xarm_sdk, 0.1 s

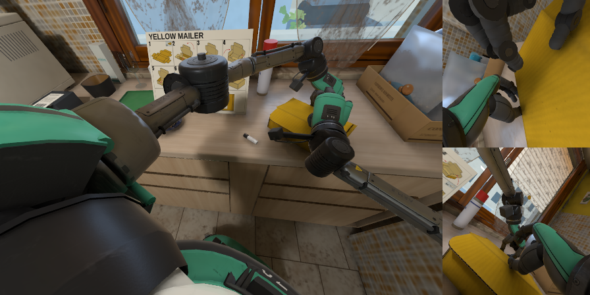R 555 29 126, 75 12 -66, 65 11 76, 41, tips 14 23 124, 24 79 126, 6 79 125, -10 40 66, -21 39 59. L 684 14 58, 33 -1 -94, 2 100 0, 15, tips 16 -32 125, 25 -63 126, 7 -61 125, -10 -40 66, -22 -39 59. Base. Head 34 46. Camera 110 45 413, 50 39 -78, 56 -83 -6
right.set_servo_cartesian([555.1, 29.2, 126.1, 131.0, 0.4, 99.2])
right.set_gripper_position(366)
right.move_thumb(13.7, 22.8, 123.6)
right.move_index(23.6, 79.0, 125.6)
right.move_middle(6.4, 79.2, 125.4)
right.move_ring(-9.7, 40.1, 65.9)
right.move_little(-21.4, 39.2, 59.3)
left.set_servo_cartesian([683.8, 14.4, 57.9, 179.9, 19.2, 178.7])
left.set_gripper_position(137)
left.move_thumb(15.9, -31.5, 124.5)
left.move_index(24.7, -62.9, 125.9)
left.move_middle(6.6, -61.2, 125.3)
left.move_ring(-9.9, -40.4, 65.8)
left.move_little(-21.7, -39.2, 59.4)
base.move(0.0, 0.0, 0.0)
head.move(34.1, 46.1)

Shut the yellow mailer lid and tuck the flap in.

right.set_servo_cartesian([561.6, 27.3, 124.8, 130.3, 0.6, 99.2])
right.set_gripper_position(413)
right.move_thumb(13.7, 16.8, 124.6)
right.move_index(23.6, 79.2, 125.7)
right.move_middle(6.4, 79.3, 125.4)
right.move_ring(-10.5, 40.2, 65.8)
right.move_little(-21.2, 39.2, 59.8)
left.set_servo_cartesian([683.5, 15.2, 56.5, 180.0, 19.1, 178.8])
left.set_gripper_position(138)
left.move_thumb(18.3, -31.1, 124.7)
left.move_index(23.8, -62.0, 125.9)
left.move_middle(6.3, -61.7, 124.9)
left.move_ring(-10.0, -40.6, 66.1)
left.move_little(-21.4, -39.3, 59.2)
base.move(-0.1, 0.1, 0.0)
